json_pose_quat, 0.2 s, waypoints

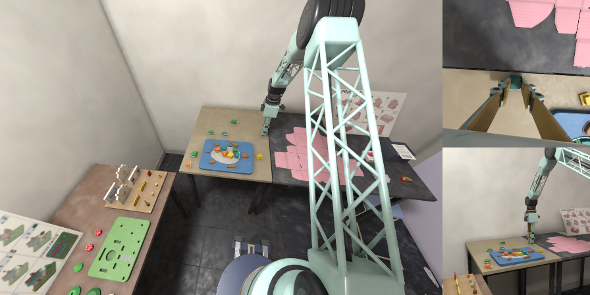R 933 24 794, 0 0 -100, -100 7 0, 32. Base. Camera 57 221 1582, 65 9 -76, 14 -99 0
{"arm": {"position": [0.933, 0.024, 0.794], "rotation": [0.002, 0.681, -0.733, 0.000], "gripper": 0.032}, "base": [0.000, 0.000, 0.000]}

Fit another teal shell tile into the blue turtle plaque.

{"arm": {"position": [0.932, 0.024, 0.805], "gripper": 0.031}}
